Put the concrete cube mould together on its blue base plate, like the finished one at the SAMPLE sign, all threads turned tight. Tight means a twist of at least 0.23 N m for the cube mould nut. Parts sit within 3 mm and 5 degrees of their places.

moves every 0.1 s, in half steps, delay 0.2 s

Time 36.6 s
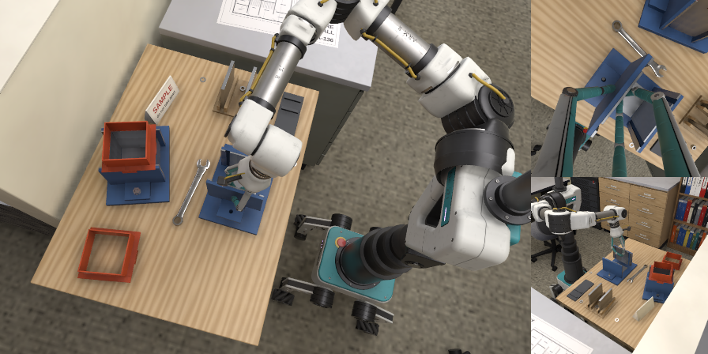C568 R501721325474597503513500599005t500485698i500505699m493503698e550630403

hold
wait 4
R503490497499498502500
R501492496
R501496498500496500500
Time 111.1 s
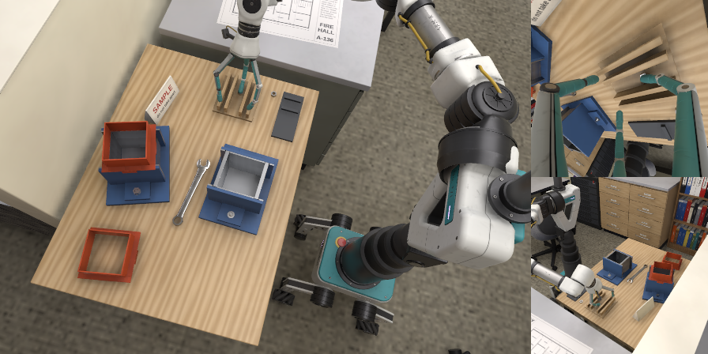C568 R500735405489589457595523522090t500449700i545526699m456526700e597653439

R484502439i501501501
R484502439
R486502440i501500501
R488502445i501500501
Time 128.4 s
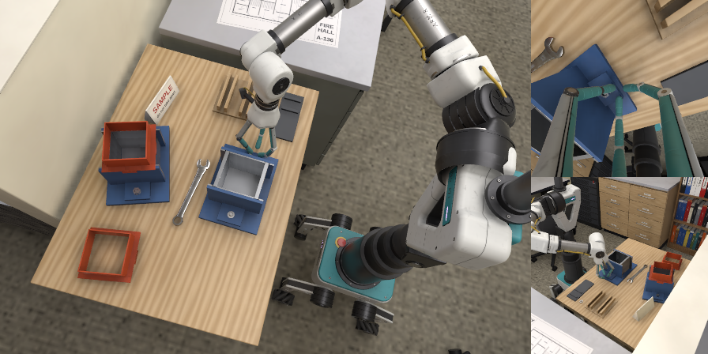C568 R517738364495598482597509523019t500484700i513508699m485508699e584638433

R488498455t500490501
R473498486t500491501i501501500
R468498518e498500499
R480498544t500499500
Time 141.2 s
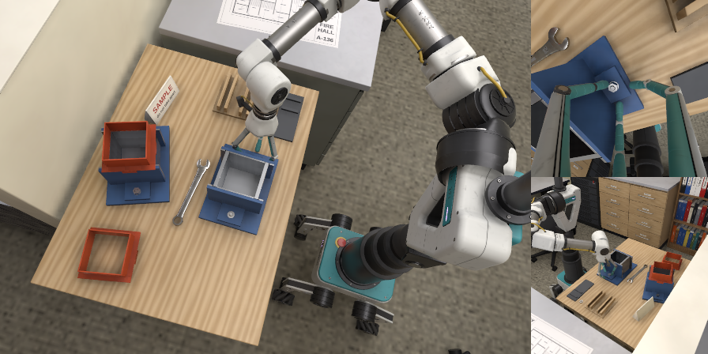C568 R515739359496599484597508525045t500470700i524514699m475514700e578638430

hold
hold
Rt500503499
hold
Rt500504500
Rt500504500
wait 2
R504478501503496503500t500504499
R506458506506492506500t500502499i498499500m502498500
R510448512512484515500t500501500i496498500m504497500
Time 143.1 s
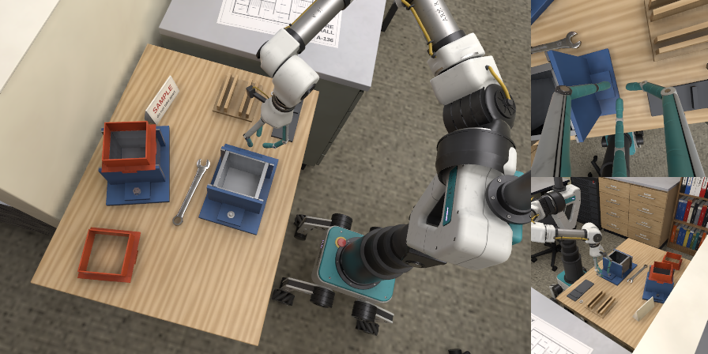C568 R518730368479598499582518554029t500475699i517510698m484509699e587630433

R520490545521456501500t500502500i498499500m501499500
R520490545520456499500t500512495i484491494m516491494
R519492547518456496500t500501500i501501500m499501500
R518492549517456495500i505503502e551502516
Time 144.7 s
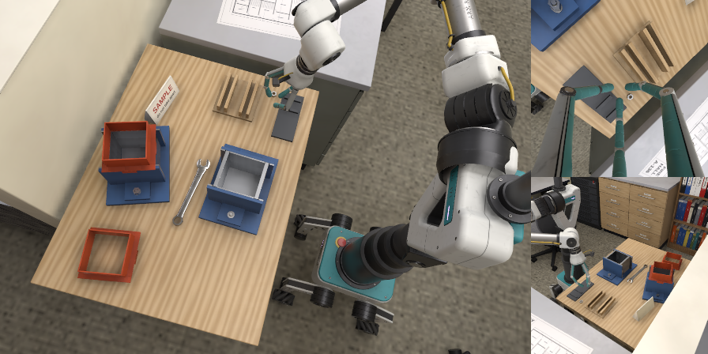C568 R530726403475596514490483598026t500481699i517509700m483510699e618636443

R519500543518460496500
R514498537518464498500
R513498528513472498500
R509498516509482499500
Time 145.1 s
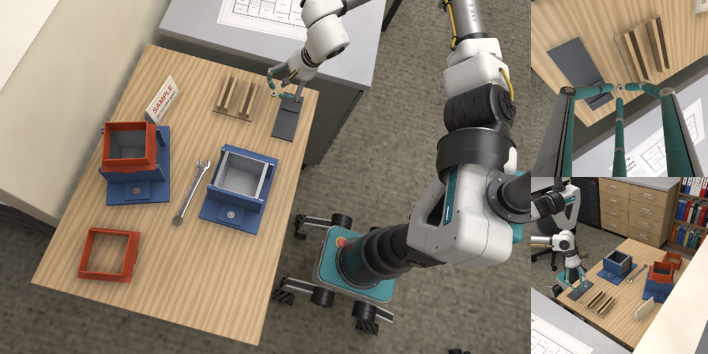C568 R532727412474595518466473590026t500481699i517509700m483510699e626640444

hold
R503498499503498499500
R501498498
hold
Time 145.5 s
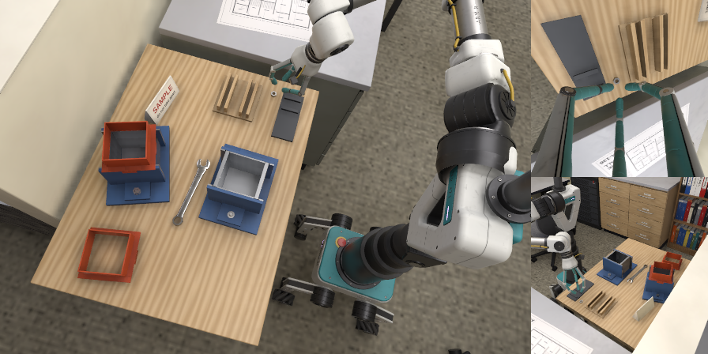C568 R534727416472594520454469583026t500481699i517509700m483510699e631642444

hold
hold
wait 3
R495510502495500492500
R489524507487498483500
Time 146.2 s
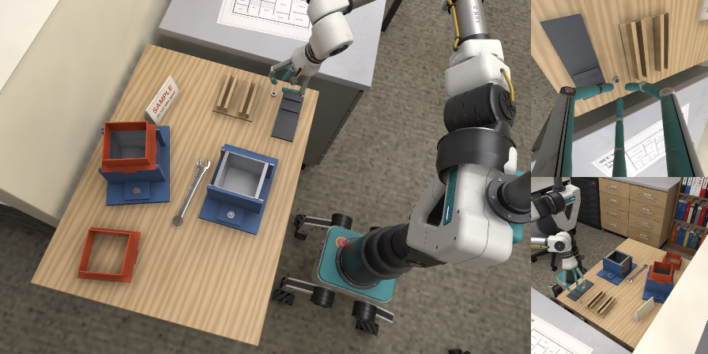C568 R534727416472594521454468583026t500481699i517509700m483510699e630642444

R480542514480498474500
R477552517475498468500
R477552515475498468500
R481552510479498471500
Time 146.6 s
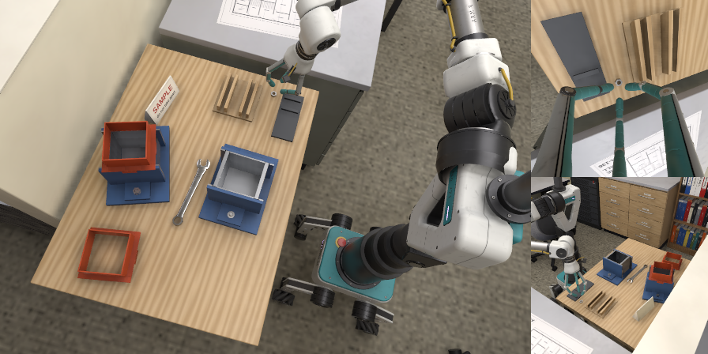C568 R533732417482598513451480585026t500480699i517509700m483510699e626641444

R490548505484498479500
R496544501491500488500e465504496
R501530498496500494500e482504498
hold
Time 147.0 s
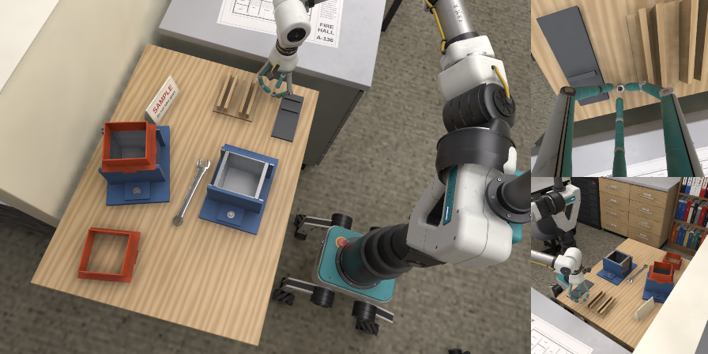C568 R531741418498600501448498585026t500480699i517509700m483510699e614641443

hold
hold
hold
R501498498t500504500i496497500m504498500
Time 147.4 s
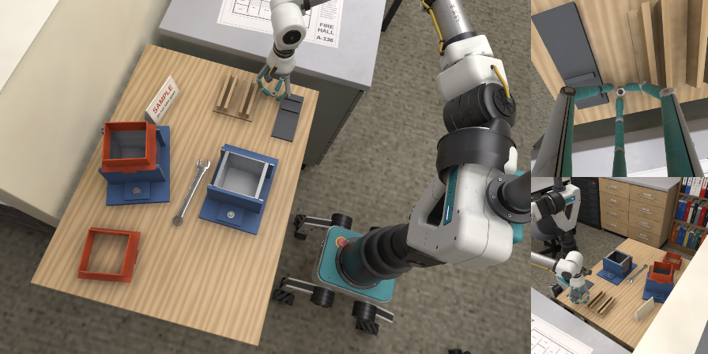C568 R531744418500600500448500586026t500480699i516510700m483510699e611641442

hold
Rt500504500i495497500m504498500
Rt500504500i495498500m504498500
Rt500504500i495498500m504498500
Rt500504500i495497500m504497500
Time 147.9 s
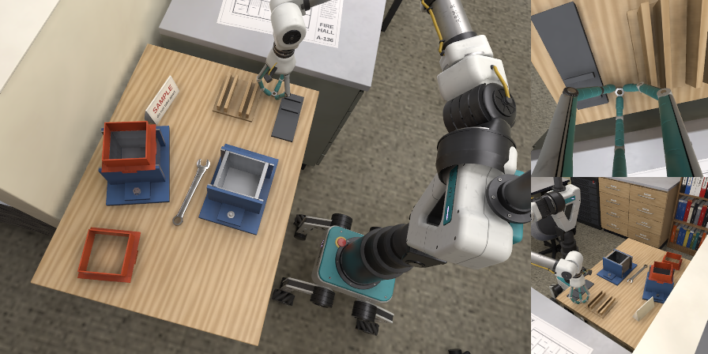C568 R530744418500600500448500586017t500485699i513507700m487508699e611641442

Rt500502499i496497498m503498498
Rt500506497i491494496m509495496
Ri490495496
Ri491496497
hold
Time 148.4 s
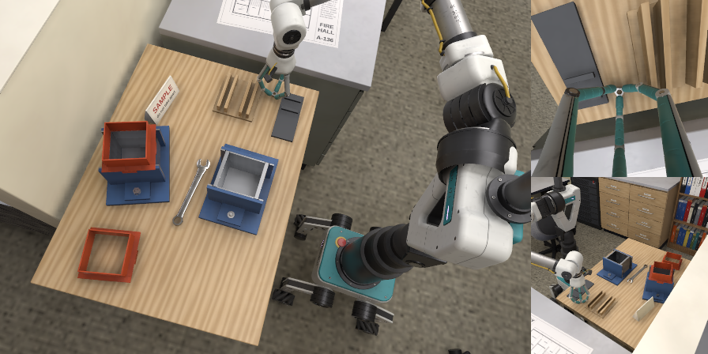C568 R530744418500600500448500586013t500487699i511506700m488507699e611641442

hold
R501478496503496503500
R500458489505492504500
R496428471510482508500
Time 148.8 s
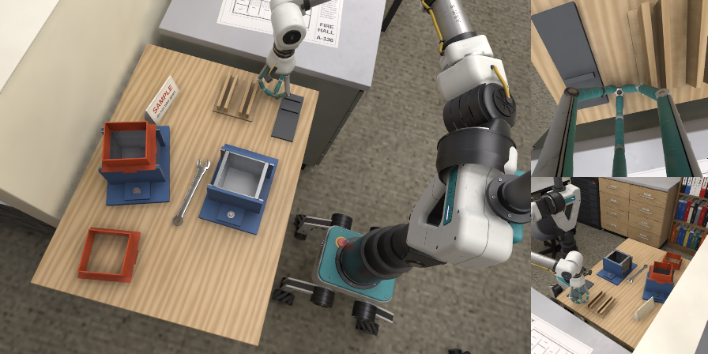C568 R531744418500600500448500586013t500487699i511506699m489507699e611641442

R489412447513474511500
R480408419514466514500
R475412399513462511500
R469422385510460508500
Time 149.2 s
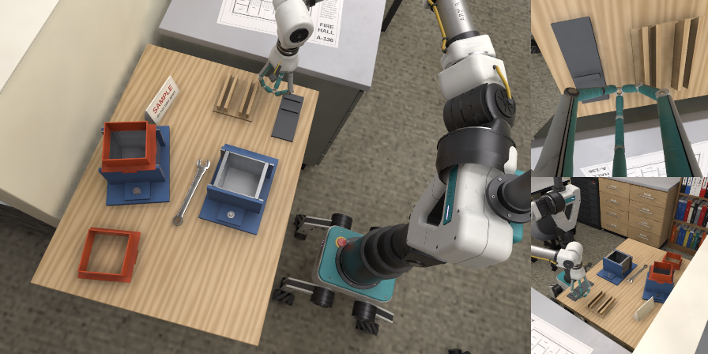C568 R529733414495600505439493579013t500487698i511506699m489507699e613639442

R467430378509460505500e430448475
R465440373505460504500e419448466
R464444370506460502500e410448459
R463452368504458499500e404456453
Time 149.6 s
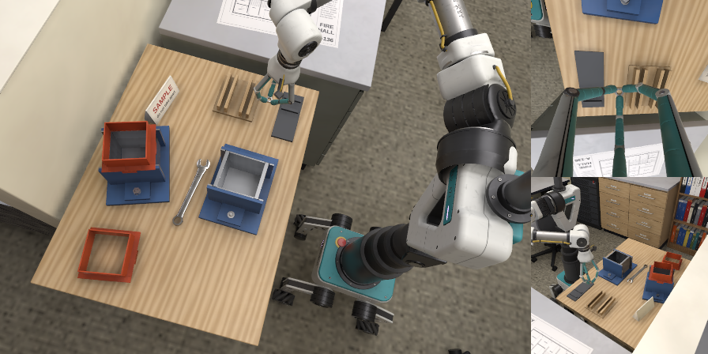C568 R523720395488599509424485563013t500487698i511506699m489507699e605632440

R461456365503458499500e406460449
R463462366503460499500e406464443
R461466365502460501500e408468437
R461470365504460501500
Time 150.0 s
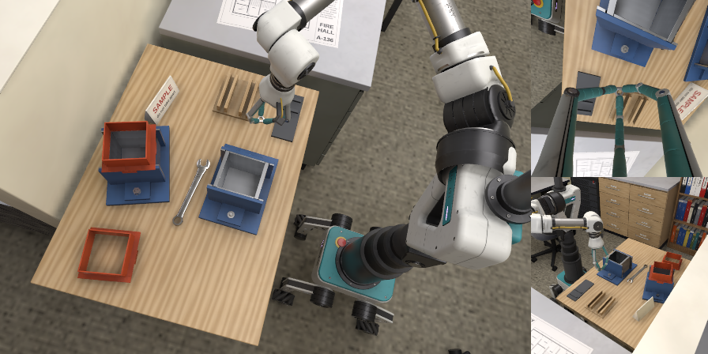C568 R517712373486599509411483542013t500487698i511506699m489507699e588623431

R460472362504460499500
R461478361506460494500
R458484362507460488500e397488395
R456492361511460481500t500505499i491494496
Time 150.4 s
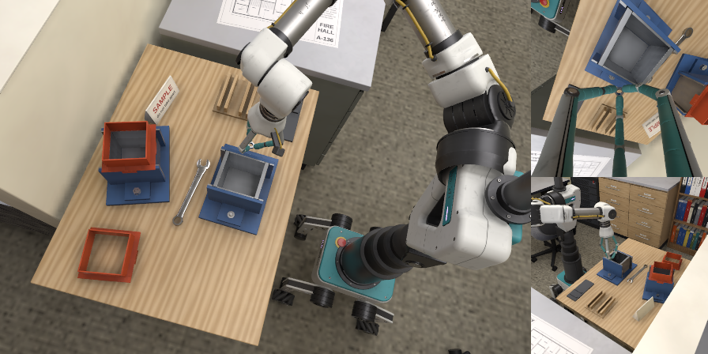C568 R510708351484598508403483520013t500487698i511506699m489507699e571617419

R458498364513462477500
R458510368516464474500
R462528380516468472500
R474560414513474475500i492496497e428550381
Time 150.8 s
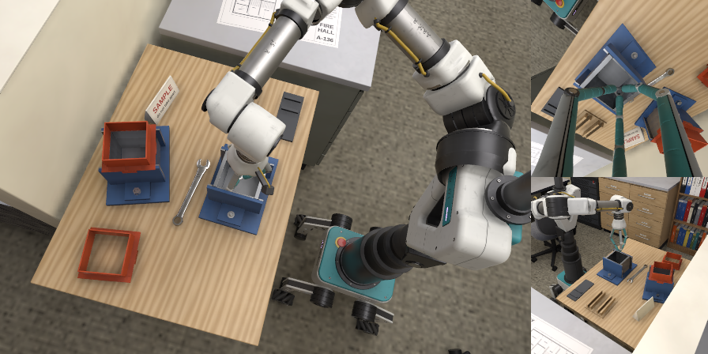C568 R503706328494599512400494496013t500487699i511506699m489507699e552615398

R485590448511482483500e450560420
R495604479505490491500e468560459
R500600494
R503584497
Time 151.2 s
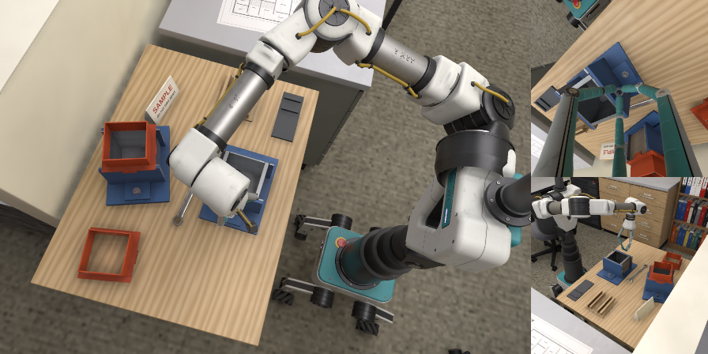C568 R499717314506598520402509482013t500487699i511506699m489507699e539622376

R503564499
R501538498
R501516498
hold
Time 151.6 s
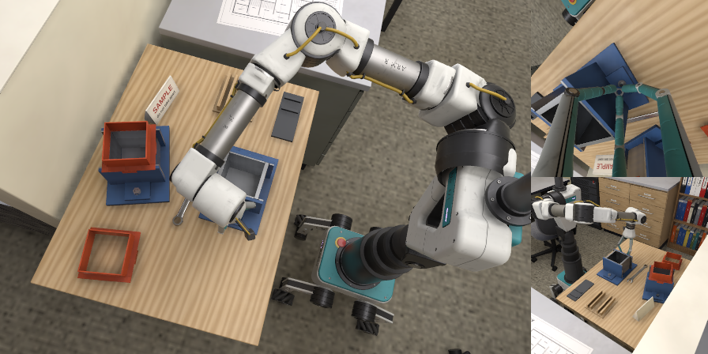C568 R499731314506598520402510481013t500487699i511506699m489507699e536631374

hold
hold
hold
hold
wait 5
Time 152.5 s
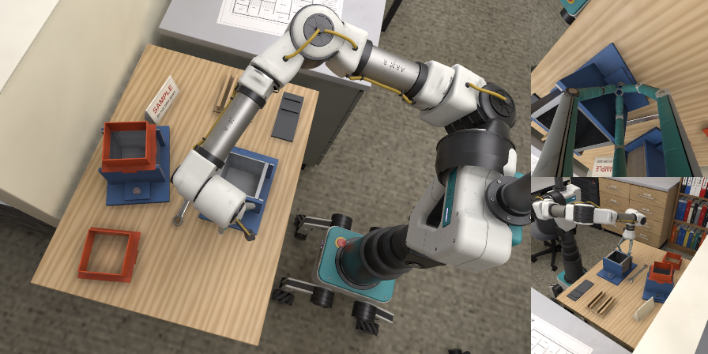C568 R499733314506598520402509481013t500487699i511506699m489507699e536632374

hold
R501500498
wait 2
R501500498
R501504498
R501510496
R501512496
R501514496502498501500
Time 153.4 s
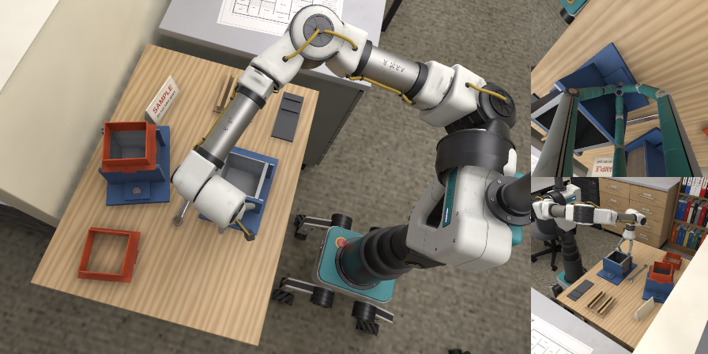C568 R499733314506598520402509481013t500487699i511506699m489507699e536632374

R501512496
R503512499
R503510499500500500500
R503510499
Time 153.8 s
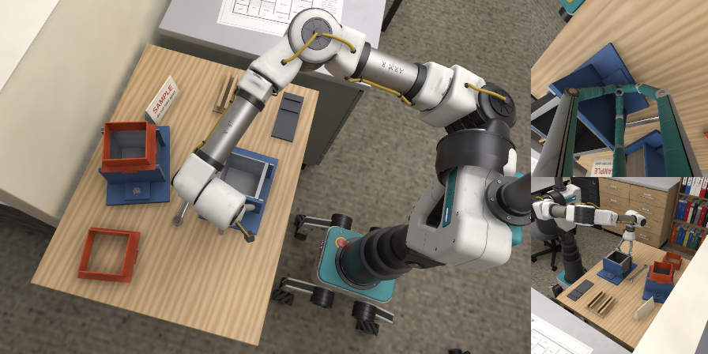C568 R499736314505598520402509480013t500487699i511506699m489507699e535634373

hold
hold
R501498498
hold
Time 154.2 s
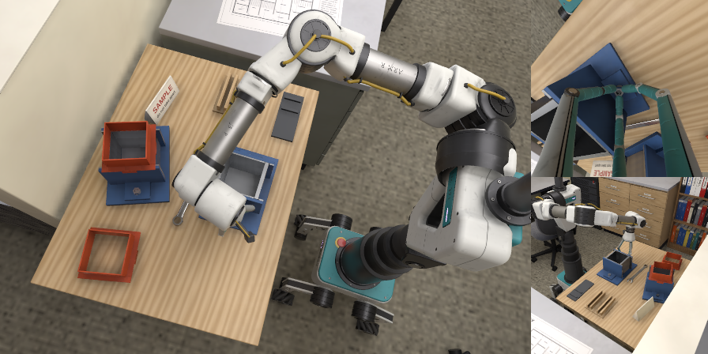C568 R499737314505598520402509480013t500486699i510506699m488506699e535635373

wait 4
Rt500507498i494496498
hold
hold
Rt500503499i497498499m505498499
R499500496t500499500i499500500m500499500
R489504477498498499500i501500500m499500500
R474506459496494501500t500499500i501501500m499501500
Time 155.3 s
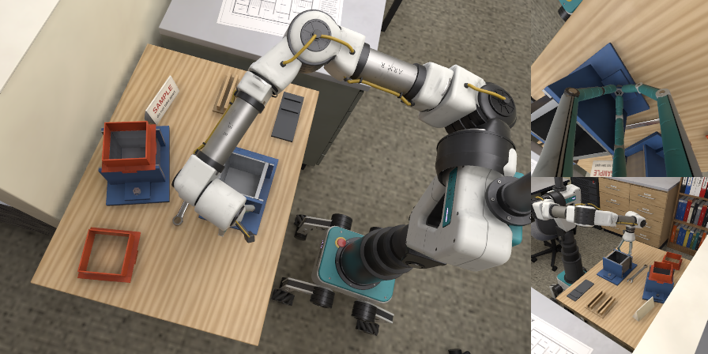C568 R499737314505598520402509480013t500486699i511506699m488506699e535635373

R461506460494492500500t500499500i502501500m499502500
R451502482495492502500t500500499i503502500m499501499
R457500519t500492500i509505500m493504500
R469498544497498501500t500489500i512507500m490506500
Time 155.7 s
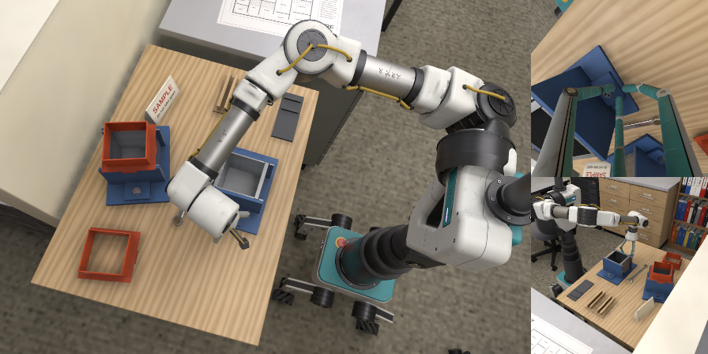C568 R494738309505598518403509477018t500483699i512507699m486508699e534637369

R491498550
R512500543t500490501
R531502509t500490501
R534500476t500496500
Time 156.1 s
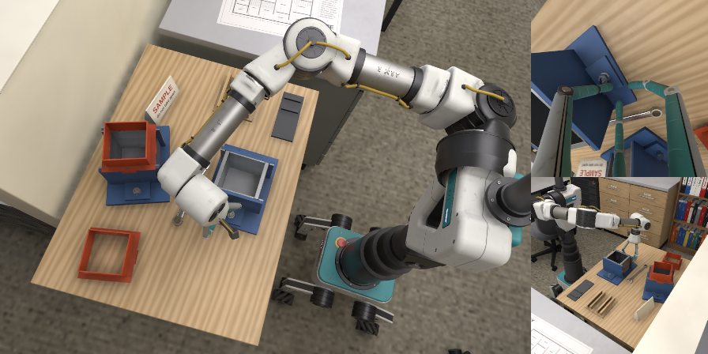C568 R489738315505599517403509476039t500477698i524513699m476513699e534638372

R523498449t500501500
R508498441
R489498454t500506500
R474498484t500507499
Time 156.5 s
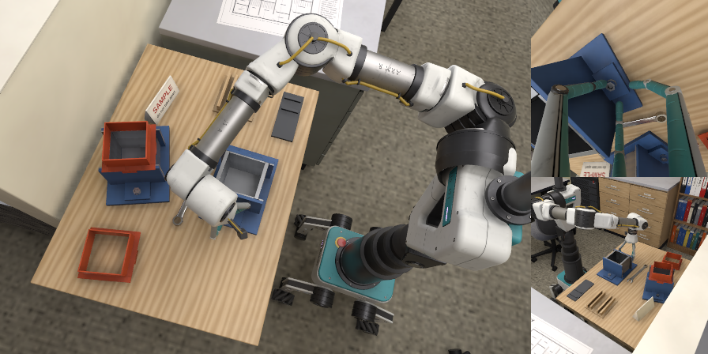C568 R494739313504598517403509475047t500466700i524514699m476514699e535638373

R471498521t500502500
R479498548
R496498552t500498500
R511500551e511490536
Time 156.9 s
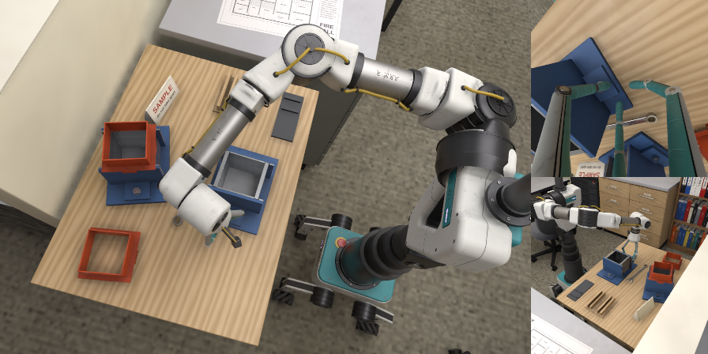C568 R490738310505599516403509476041t500474699i524514699m476514699e533639369

R529500513t500492501
R536498477t500494501
R524498451t500499500
R512500438
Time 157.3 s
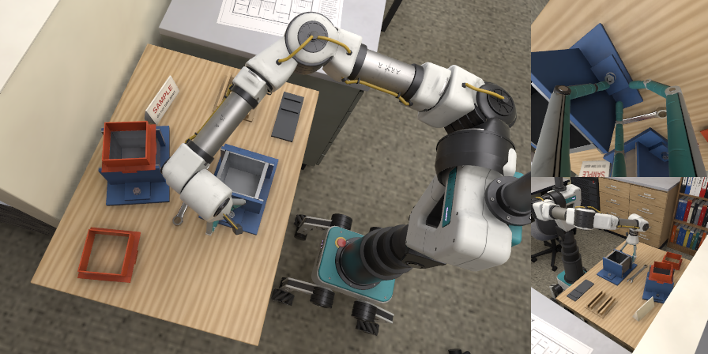C568 R492739316504599517403508476043t500472699i524514699m476514699e535638375

R490498452
R473498482t500506499
R471500521
R479500548t500501500
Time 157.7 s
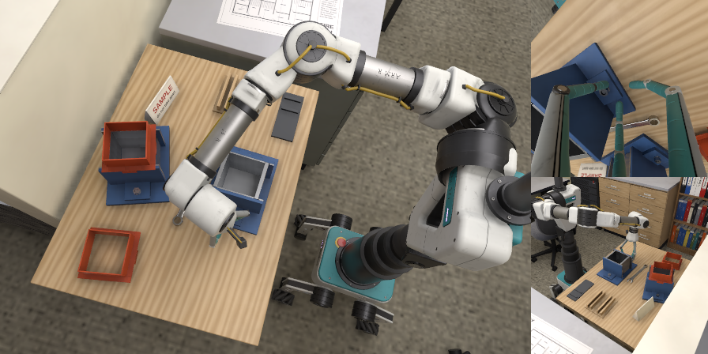C568 R493739308505598517403509476044t500470699i524514699m476514699e534638369

R496498552
R511498553t500495501
R529500513t500492502
R535502479
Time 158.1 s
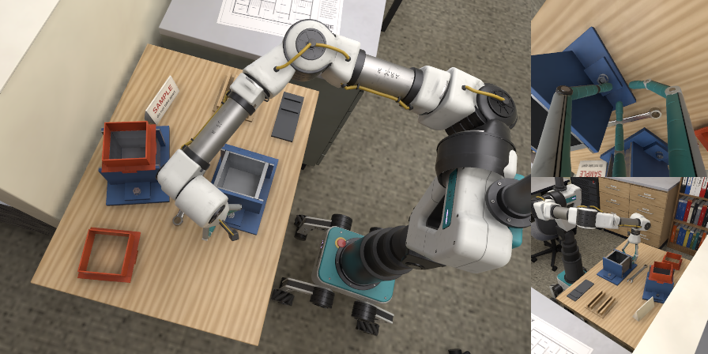C568 R489738314505599517403508476039t500478698i524514699m476514699e534639371

R524498451t500499500
R510500438
R490498452t500504499
R473498482t500506499
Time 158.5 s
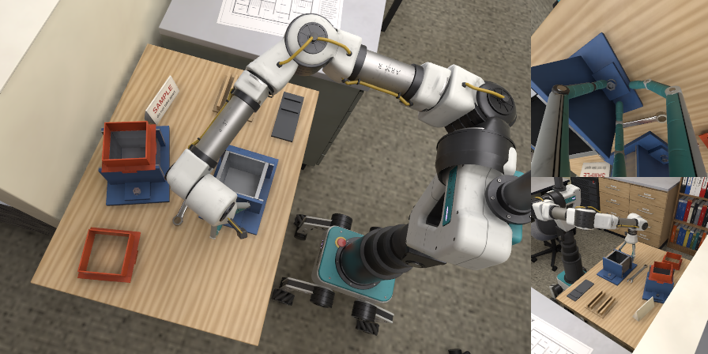C568 R494739313505598517403509476047t500466700i524514699m476514699e535638373

R471498521
R479498546
R496500552
R511500551t500496501e512490538
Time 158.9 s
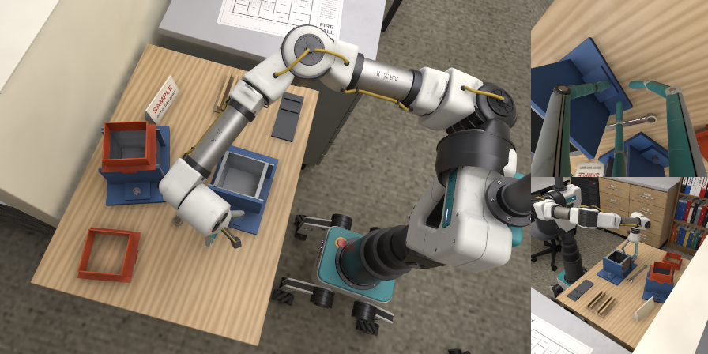C568 R490739309505599516403509476043t500473699i524514699m476514699e533639368

R533502514t500493502
R542500483
R531498473
hold
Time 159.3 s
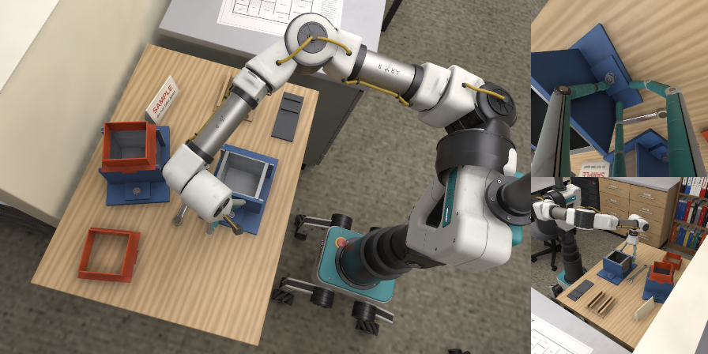C568 R493739316504599517403508476043t500472700i524514699m476514699e535638375

R507498488
Rt500503499
hold
Rt500504499
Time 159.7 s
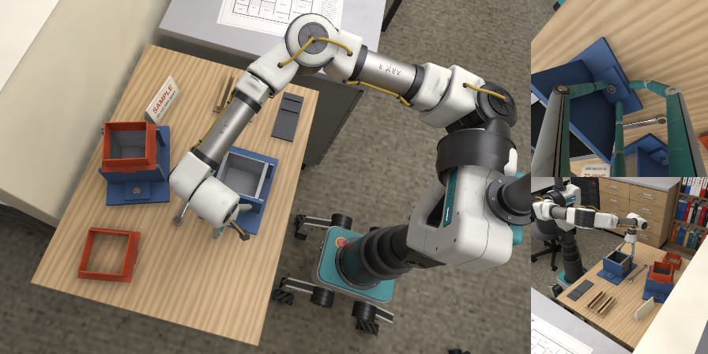C568 R495739313504598517403509476046t500468700i524514699m476514699e535637373

Rt500504499
Rt500505499
hold
Rt500505499
Rt500506499
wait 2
R494496476t500506499
R486496461
R475496463t500507499
R465498485
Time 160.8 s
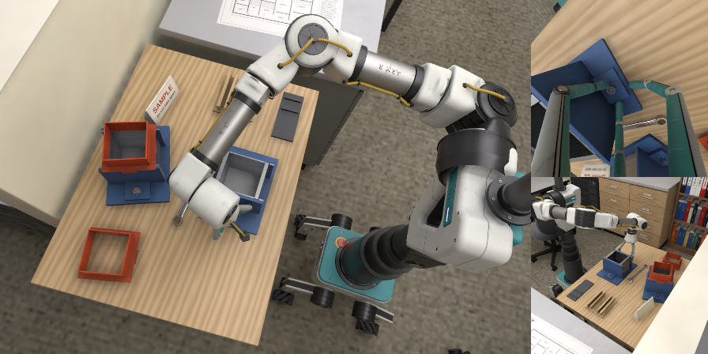C568 R495739312505599517403509476044t500470700i524514699m476514699e535638373

R467498520t500500501
R477498545t500496501
R498498552
R517500540t500495500
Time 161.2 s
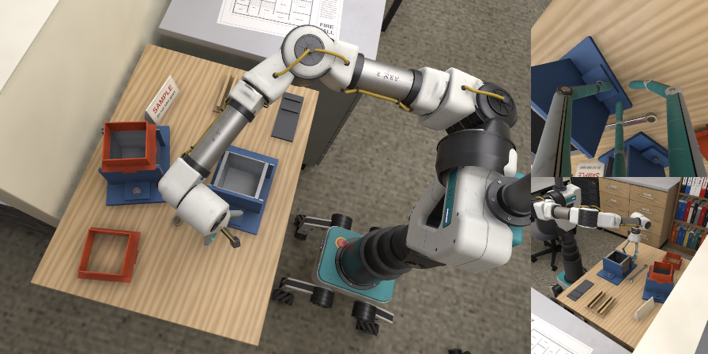C568 R489739310505598517403509476041t500476699i524514699m476514699e533639368

R531500507t500494500
R533498474t500497500
R522496451
R509498439
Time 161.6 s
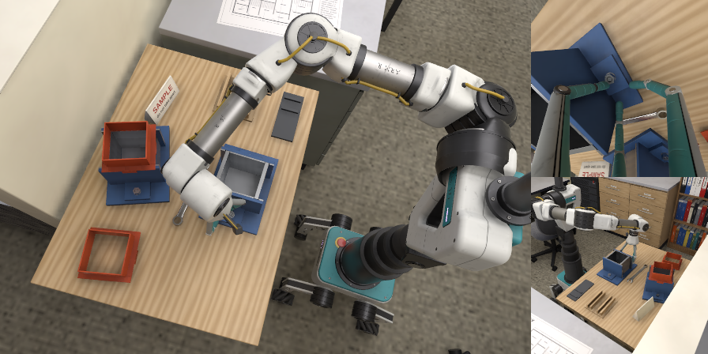C568 R492739316504599516403508476044t500471699i525514699m476514699e535638375

R490496452t500505499
R473498482t500507499
R472500520t500504500
R479498546t500501500
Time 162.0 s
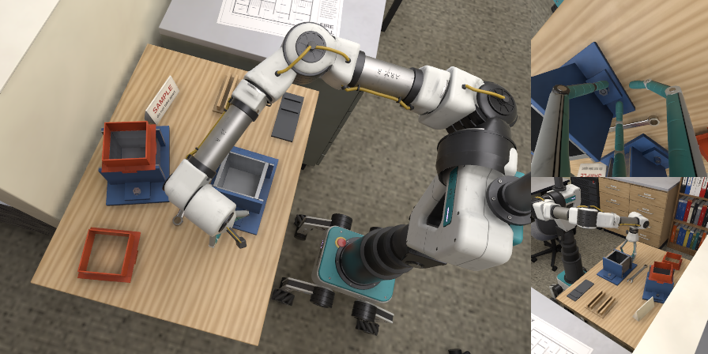C568 R493739309504598517403509475044t500471699i525514699m476514699e533639369

R496498552t500499500e510492538
R512498549t500495501
R529500513t500494501
R533498478
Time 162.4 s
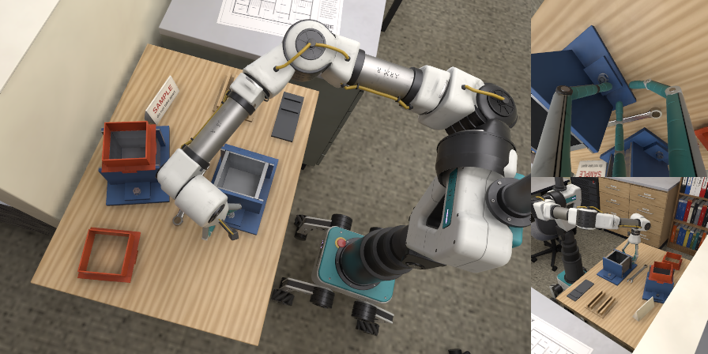C568 R489739315505599517403509476040t500476698i525514699m476514699e534639372

R524498451
R510498438
R489498449t500504500
R473498480t500507499
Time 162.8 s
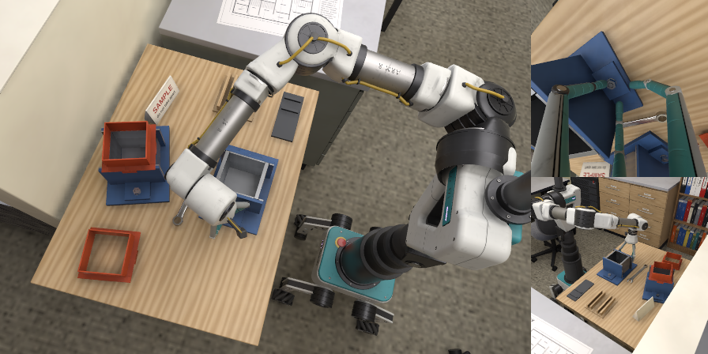C568 R494739313504598517403509475047t500466700i525514699m476514699e535637373

R472500520
R479498546t500501500
R496498552
R512498549t500495501
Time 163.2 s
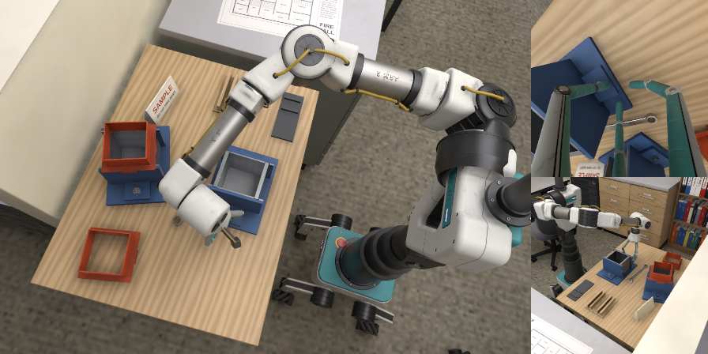C568 R490739309505599516403509476042t500473699i525514699m476514699e533639368

R529500513t500494501
R533498478
R524496451
R510498438t500500501
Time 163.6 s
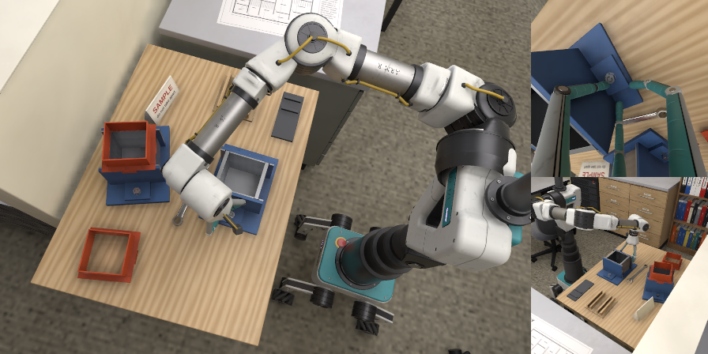C568 R492739316504599517403508476044t500472699i525514699m476514699e535638375

R489498449t500505499
R471498479t500507499
R470498519t500504499
R479498548t500501500
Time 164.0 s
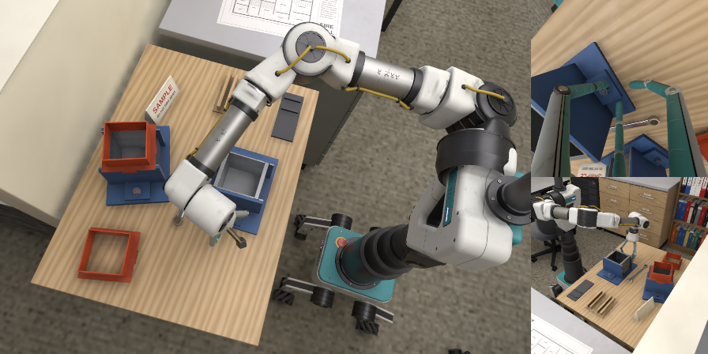C568 R493739308504598517403509476044t500471700i525514699m476514699e533639369

R498498552t500499500
R515498546e512488538
R533500510t500495501
R539498480
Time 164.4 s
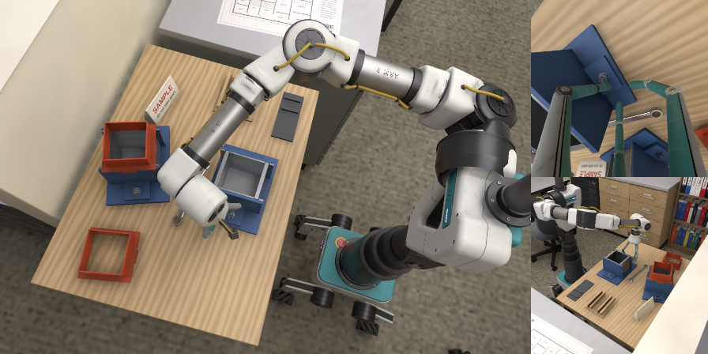C568 R489739315505599516403509476041t500476699i525514699m476514699e534639372

R531498473
Rt500499500
hold
Rt500503499
